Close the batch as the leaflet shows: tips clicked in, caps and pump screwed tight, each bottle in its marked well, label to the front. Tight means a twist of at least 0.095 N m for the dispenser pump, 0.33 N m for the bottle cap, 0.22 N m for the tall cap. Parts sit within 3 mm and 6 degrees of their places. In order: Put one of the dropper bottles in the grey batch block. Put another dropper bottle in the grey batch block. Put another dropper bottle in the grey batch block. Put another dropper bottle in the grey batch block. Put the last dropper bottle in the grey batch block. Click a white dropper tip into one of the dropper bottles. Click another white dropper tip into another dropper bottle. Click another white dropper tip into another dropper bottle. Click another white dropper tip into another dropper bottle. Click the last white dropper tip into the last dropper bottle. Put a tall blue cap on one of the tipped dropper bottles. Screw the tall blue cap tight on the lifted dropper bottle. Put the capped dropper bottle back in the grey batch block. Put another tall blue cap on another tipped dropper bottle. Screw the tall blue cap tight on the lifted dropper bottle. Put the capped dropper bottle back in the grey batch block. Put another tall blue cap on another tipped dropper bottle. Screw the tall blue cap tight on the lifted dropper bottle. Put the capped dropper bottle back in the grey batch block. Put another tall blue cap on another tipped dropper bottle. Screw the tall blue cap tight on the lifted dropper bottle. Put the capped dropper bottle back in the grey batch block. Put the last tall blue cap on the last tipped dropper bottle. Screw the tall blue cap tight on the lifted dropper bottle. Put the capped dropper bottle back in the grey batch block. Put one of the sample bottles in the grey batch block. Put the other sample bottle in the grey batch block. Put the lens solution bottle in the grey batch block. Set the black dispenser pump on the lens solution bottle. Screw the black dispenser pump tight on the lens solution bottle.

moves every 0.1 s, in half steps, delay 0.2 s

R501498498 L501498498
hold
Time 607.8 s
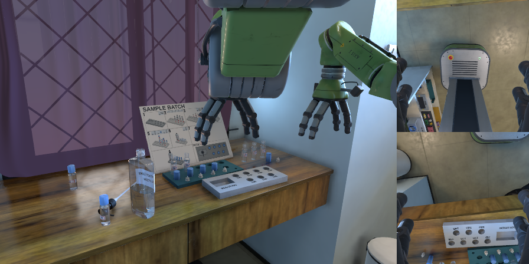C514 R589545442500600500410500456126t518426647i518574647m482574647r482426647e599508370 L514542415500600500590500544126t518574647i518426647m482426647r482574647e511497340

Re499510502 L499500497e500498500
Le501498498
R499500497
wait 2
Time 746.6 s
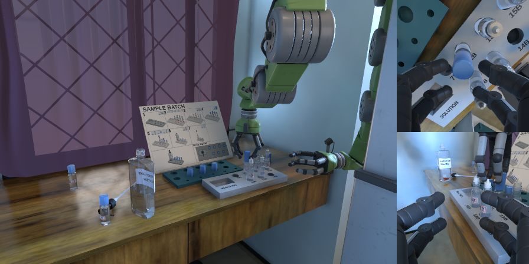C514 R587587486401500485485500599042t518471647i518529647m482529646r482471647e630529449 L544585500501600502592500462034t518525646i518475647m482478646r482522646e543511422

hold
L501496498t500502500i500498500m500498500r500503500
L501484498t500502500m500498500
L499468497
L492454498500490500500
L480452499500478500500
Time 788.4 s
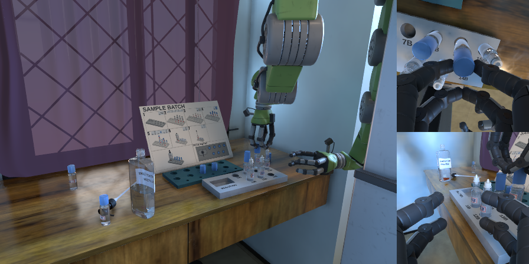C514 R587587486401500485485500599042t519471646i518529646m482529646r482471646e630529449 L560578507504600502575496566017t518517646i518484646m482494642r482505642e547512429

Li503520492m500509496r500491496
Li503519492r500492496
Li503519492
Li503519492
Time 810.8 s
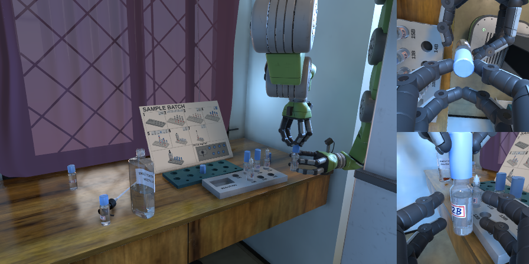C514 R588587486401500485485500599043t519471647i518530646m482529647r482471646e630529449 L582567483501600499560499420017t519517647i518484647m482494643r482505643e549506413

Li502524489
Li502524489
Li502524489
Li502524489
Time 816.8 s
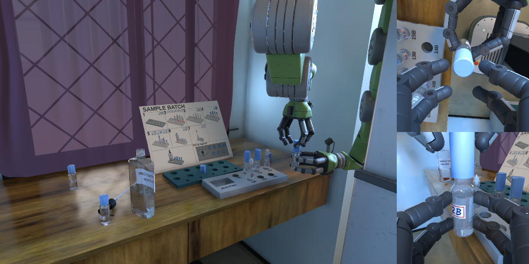C514 R588587486401500485485500599021t519482647i518519646m482518646r482482646e630529449 L582567483501600499560499420034t518526647i518476646m482478646r482522646e549506414

L506500489500446500500
L512498486500404500500m500499500
L516498488500386500500
L516498491500384500500
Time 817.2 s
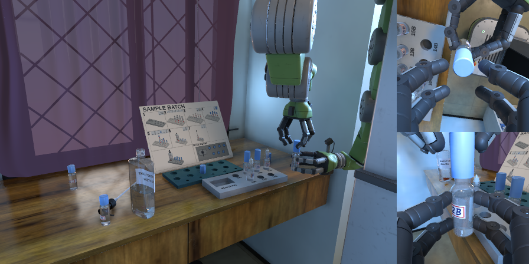C514 R587587486401500485485500599021t519482647i518519646m482518646r482482646e630529449 L583567483501600499572499430034t518525647i518475646m482476646r482524646e549507413

L519500494500384500500
L520500497500384500500
L520498501500384500500
L518500505500384500500
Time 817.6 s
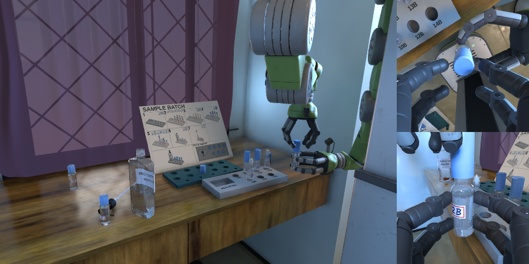C514 R588587486401500485485500599021t519482647i518519646m482518646r482482646e630529449 L586567481501600500600499506034t518525647i518475646m482475646r482525646e550510413

L513500509500384500500
L511498513500382500500
L510498515500382500500
L507500517502384501500
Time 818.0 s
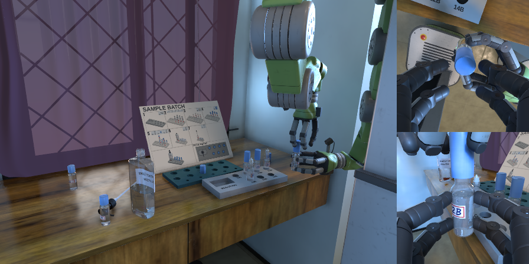C514 R588587486401500485485500599021t519482647i518519646m482518646r482482646e630529449 L590567482500600501562499578034t518525647i518475646m482475646r482525646e552513416

L502500517502384501500
L496498516500384500500
L491498516500384500500
L490498515501384498500
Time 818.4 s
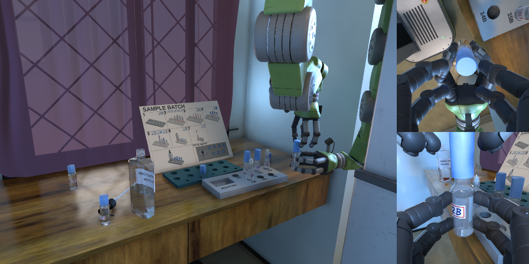C514 R588587486401500485485500599021t519482647i518519646m482518646r482482646e630529449 L592567486499600501483499598034t518525647i518475646m482475646r482525646e554515420

L486500513501384498500
L484498509500384500500
L479500505500384500500
L478498502500384500500
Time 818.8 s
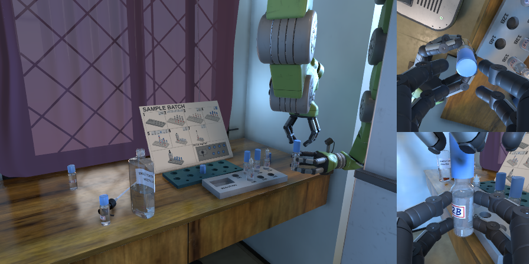C514 R588587486401500485485500599021t519482647i518519646m482518646r482482646e630529449 L590567490499600500415499553034t518525647i518475646m482475646r482525646e555517422

L480500496500384500500
L482498495500396500500
L489500494500438500500
hold
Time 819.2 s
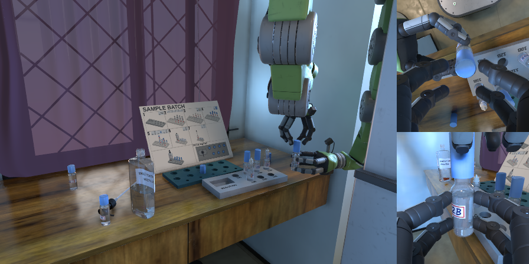C514 R588587486401500485485500599021t519482647i518519646m482518646r482482646e630529449 L586567491499600499404499472034t518525647i518475646m482475646r482525646e554519423

hold
L501498498
hold
hold
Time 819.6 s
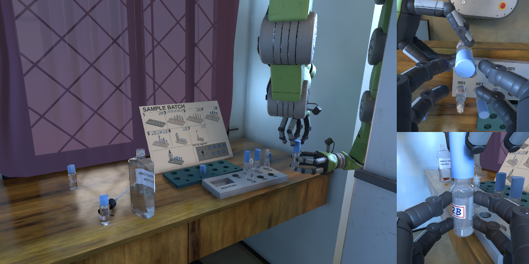C514 R588587486401500485485500599021t519482647i518519646m482518646r482482646e630529449 L584567490500600499415499447034t518525647i518475646m482475646r482525646e553520422

hold
hold
hold
hold
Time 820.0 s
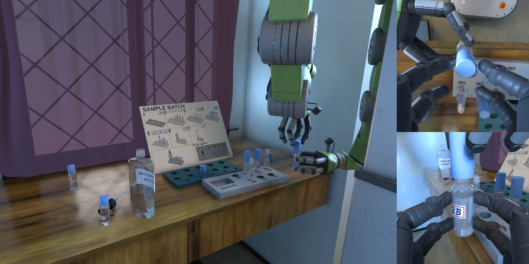C514 R588587486401500485485500599021t519482647i518519646m482518646r482482646e630529449 L585567490500600499415499447034t518525647i518475646m482475646r482525646e553520422

hold
hold
hold
hold
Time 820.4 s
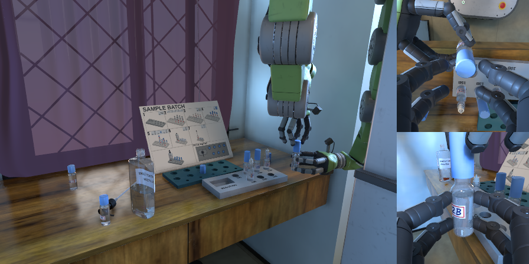C514 R588587486401500485485500599021t519482647i518519646m482518646r482482646e630529449 L585567490500600499415499448034t518525647i518475646m482475646r482525646e553520422

hold
hold
hold
hold
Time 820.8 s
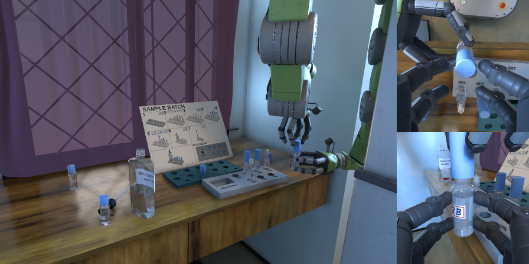C514 R588587486401500485485500599021t519482647i518519646m482518646r482482646e630529449 L585567490500600499415499448034t518525647i518475646m482475646r482525646e553520422

hold
hold
hold
hold
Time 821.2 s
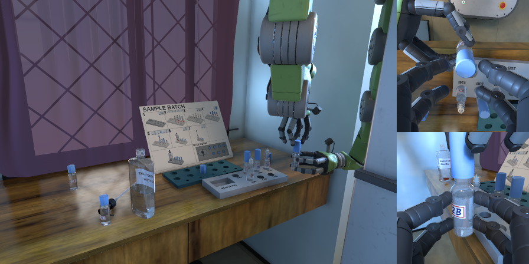C514 R588587486401500485485500599021t519482647i518519646m482518646r482482646e630529449 L585567490500600499415499448034t518525647i518475646m482475646r482525646e553520422

hold
hold
hold
L496500495t500495500i500504500m500503500r500497500
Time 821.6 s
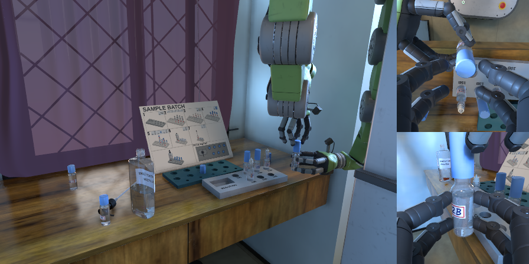C514 R588587486401500485485500599021t519482647i518519646m482518646r482482646e630529449 L585567490500600499415499448034t518525647i518475646m482475646r482525646e553520422

L494502494503502499500t500490500i500510500m500509500r500491500
Lt500488500i500512500m500511500r500489500
L499500497500508500500t500495500i500506500m500510500r500490500
L506500501500546500500t500500499i500499499m500504500r500496500
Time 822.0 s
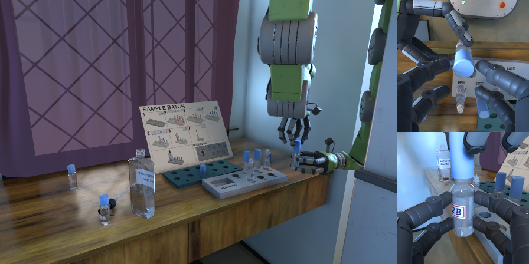C514 R588587486401500485485500599021t519482647i518519646m482518646r482482646e630529449 L584567490500600500415500448027t518521647i518479646m482478646r482522646e553520422

L512500502500590500500t500497499i500503499m500499500r500501500
L516500500500612500500t500490497i500512496m500507497r500493497
L518500496500616500500t500484494i500521492m500516493r500484493
Re500502500 L517500493501616498500t500481492i500527489m500521490r500479490e504484497
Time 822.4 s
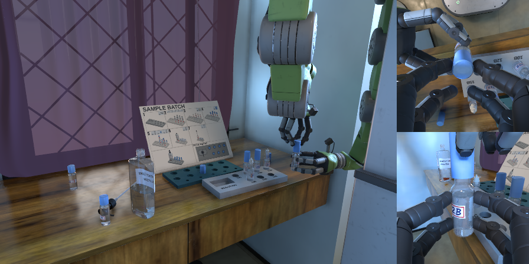C514 R587587486401500485485500599020t519482647i518519646m482518646r482482646e630529449 L585567490500600500402500478021t519518647i518481647m482486646r482514646e553519422

L516500488501616498500i500526489m500515493r500485493
L513498484500616500500
L511498483502616501500
L508500481501616498500
